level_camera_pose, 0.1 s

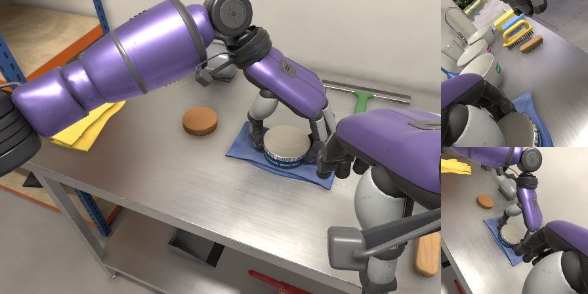R 163 415 240, 0 100 0, -3 0 100, 168, tips 26 -19 216, 37 182 218, 7 183 220, -22 184 213, -49 181 180. L 131 584 544, -1 100 0, -95 -1 31, 94, tips 27 -21 217, 37 -140 219, 7 -141 219, -22 -135 213, -48 -139 192. Camera 620, -3 73 69, 100 4 0
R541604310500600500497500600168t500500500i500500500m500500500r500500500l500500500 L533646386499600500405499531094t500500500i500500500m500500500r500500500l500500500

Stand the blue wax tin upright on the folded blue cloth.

L533646386499600500405499531133t499522501i499476501m500479501r500471501l500472495
